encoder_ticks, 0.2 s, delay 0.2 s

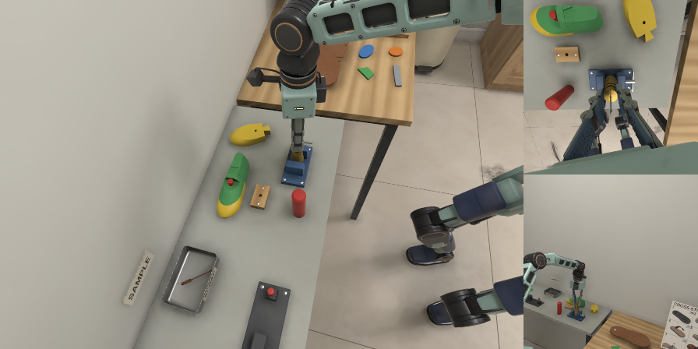R joints 4 49 -31 72 25 65 151, 598 -224 922, 1 -1 -100, -13 -99 0, 23. Torso joints 325. Camera 665 185 1472, 4 -51 -86, -99 11 -11
2095,2601,1701,2865,2330,2790,3770,23,325

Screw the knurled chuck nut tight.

2068,2616,1649,2862,2373,2808,3998,0,325
